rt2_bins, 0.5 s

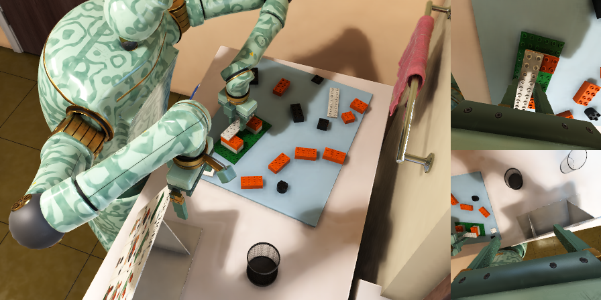R 442 -266 1052, 0 0 -100, 0 -100 0, 110. L 370 147 753, 0 0 -100, 96 -30 0, 31. Base. Camera 701 -678 1868, -24 53 -82, 92 38 -2

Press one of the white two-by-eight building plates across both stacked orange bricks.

0 128 128 128 128 128 128 0 128 128 119 128 128 128 255 128 128 128
